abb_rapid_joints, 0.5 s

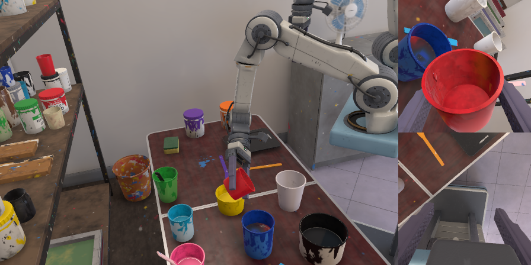R joints -27 -1 115 0 66 27, 556 -46 1102, 0 0 -100, 0 -100 0, 80. L joints 11 56 115 -72 63 56, 555 448 855, -37 79 -48, 20 58 79, 69. Torso joints 704. Camera 209 1105 1478, 50 -71 -50, -84 -53 -9
T_ROB_R: MoveAbsJ [-26.7,-1.1,115.5,0.0,65.6,26.8], vmax, fine, tool0;
T_ROB_R: g_MoveTo 80.0;
T_ROB_L: MoveAbsJ [10.9,56.4,115.2,-71.7,63.4,55.5], vmax, fine, tool0;
T_ROB_L: g_MoveTo 69.1;
Set_torso [703.8];

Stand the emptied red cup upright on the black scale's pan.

T_ROB_R: MoveAbsJ [-26.7,-1.1,115.5,0.0,65.6,26.7], vmax, fine, tool0;
T_ROB_L: MoveAbsJ [4.1,61.5,87.9,-20.3,74.0,33.0], vmax, fine, tool0;
T_ROB_L: g_MoveTo 66.1;
